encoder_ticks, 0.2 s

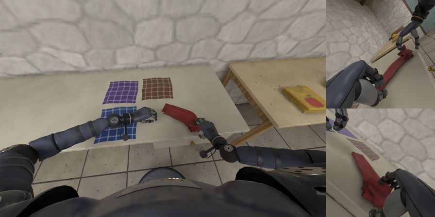R joints 13 72 -76 128 -46 -50 106, 377 -241 842, 42 9 -90, 89 18 43, 63, tips 15 8 125, 21 86 126, 4 87 125, -13 87 122, -27 88 110. L joints 40 47 -76 105 109 -13 -60, 445 23 878, 17 -50 -85, -29 80 -53, 8, tips 15 -35 124, 21 -58 125, 4 -58 125, -12 -59 122, -28 -61 109. Torso joints 753. Base. Head -5 55. Camera 122 -6 1454, 57 -5 -82, -9 -100 0
2196,2870,1189,3502,1527,1480,3252,63,15,8,125,21,86,126,4,87,125,-13,87,122,-27,88,110,2507,2588,1179,3246,3283,1898,1365,8,15,-35,124,21,-58,125,4,-58,125,-12,-59,122,-28,-61,109,753,0,0,2048,1991,2673

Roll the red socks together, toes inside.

2183,2855,1184,3475,1512,1485,3261,65,15,7,125,21,86,125,5,87,125,-13,86,122,-27,89,109,2507,2587,1180,3246,3283,1897,1364,8,15,-35,124,21,-58,125,4,-58,125,-12,-59,122,-28,-61,109,753,0,0,2048,1991,2673
